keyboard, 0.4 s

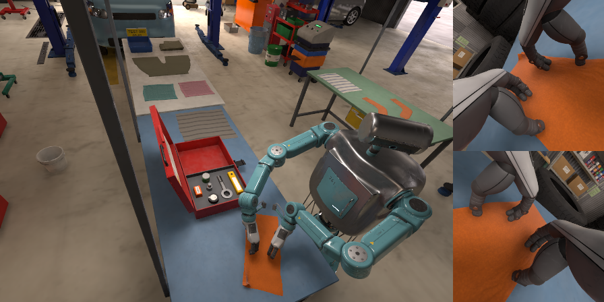R 207 1015 460, 0 100 0, 19 0 -98, 52, tips 15 13 125, 21 81 125, 4 80 125. L 311 1015 443, -1 100 0, 49 1 87, 53, tips 14 -13 124, 21 -81 125, 4 -81 125. Base. Camera 1030, 6 68 73, 100 -9 0

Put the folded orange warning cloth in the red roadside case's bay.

R> f2 s1 x22 thumb 0 6 0 index 0 -9 0 middle 0 -8 0 L> f2 x21 thumb 1 -5 0 index 0 9 0 middle 0 7 0
